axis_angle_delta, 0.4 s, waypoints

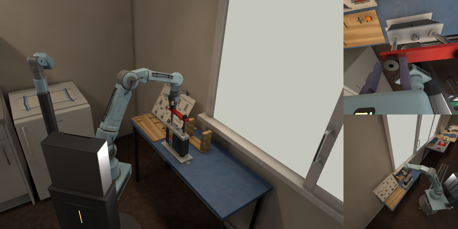R 489 -304 332, -1 0 -100, -64 -77 0, 40. Base. Camera -909 -572 1108, 85 17 -50, 22 -98 3

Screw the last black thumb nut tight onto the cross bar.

position: 1.6 -0.4 0.0; rotation: 0.00 0.00 1.00 50.2
base: 0.0 0.0 0.0
